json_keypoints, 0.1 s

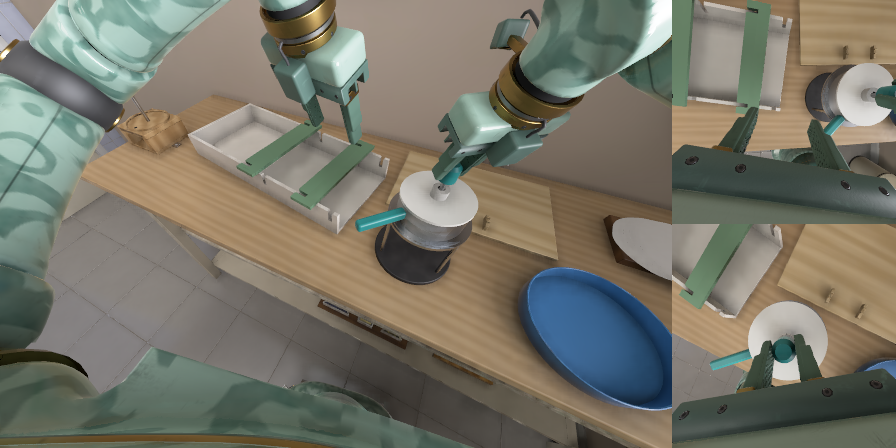R 471 -85 237, 30 16 -94, 46 -89 0, 27. L 475 97 280, 32 -16 -94, -44 -90 0, 64. Base. Camera 162 18 459, 59 15 -79, 24 -97 0
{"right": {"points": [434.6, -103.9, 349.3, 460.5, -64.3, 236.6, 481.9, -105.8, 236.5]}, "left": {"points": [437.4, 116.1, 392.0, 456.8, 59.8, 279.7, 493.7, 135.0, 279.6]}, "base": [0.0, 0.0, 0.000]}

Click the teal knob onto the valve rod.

{"right": {"points": [435.3, -104.0, 343.8, 463.4, -68.8, 231.1, 480.2, -101.4, 231.0]}, "left": {"points": [437.3, 116.0, 391.7, 456.8, 59.8, 279.4, 493.7, 134.9, 279.4]}, "base": [0.1, 0.2, 0.000]}
